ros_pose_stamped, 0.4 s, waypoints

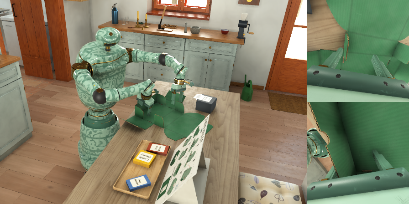R 514 -61 25, -24 14 -96, 97 0 -24, 77. L 676 86 91, 7 -20 -98, -4 -98 19, 80. Base. Camera 1444 -1240 893, -52 71 -47, 80 60 4
right_pose: {position: {x: 0.5136, y: -0.0608, z: 0.0253}, orientation: {x: -0.707, y: -0.693, z: 0.037, w: 0.133}}
right_gripper: {position: 0.0770}
left_pose: {position: {x: 0.6763, y: 0.0860, z: 0.0909}, orientation: {x: 0.994, y: -0.017, z: 0.039, w: 0.098}}
left_gripper: {position: 0.0804}
base: {forward: 0.0000, left: 0.0000, turn_left: 0.000}

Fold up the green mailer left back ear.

right_pose: {position: {x: 0.5137, y: -0.0611, z: 0.0093}, orientation: {x: -0.704, y: -0.692, z: 0.051, w: 0.148}}
right_gripper: {position: 0.0800}
left_pose: {position: {x: 0.6837, y: 0.1025, z: 0.1000}, orientation: {x: 0.963, y: -0.264, z: 0.058, w: 0.016}}
left_gripper: {position: 0.0809}
